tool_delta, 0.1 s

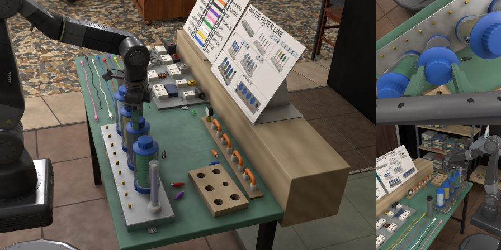R -137 752 1134, 0 100 0, 13 0 99, 43. Base. Camera 957, 1 56 83, 100 -2 0

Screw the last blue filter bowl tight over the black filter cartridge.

R501500500500500554495 B500500500
